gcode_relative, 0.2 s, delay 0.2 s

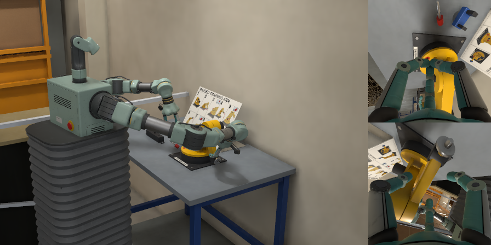R 551 -328 157, 14 79 -59, -98 17 1, 80, tips 0 -48 147, 42 24 147, -42 24 147. L 578 -23 155, 15 -20 -97, 89 46 4, 0, tips 0 9 144, 7 -4 143, -7 -3 143. Base. Camera -1034 -1835 1059, 64 69 -34, 74 -68 1

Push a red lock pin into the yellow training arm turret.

T1 G91 G1 X1.1 Y0.8 Z-1.2 A0.0 B0.0 C0.0 S79.7
T2 G91 G1 X0.2 Y-2.3 Z-1.4 A0.0 B0.0 C0.0 S11.6
T2 M100 (thumb) 0.0 8.9 5.2
T2 M100 (index) 11.0 -7.0 7.1
T2 M100 (middle) -11.8 -6.9 7.1
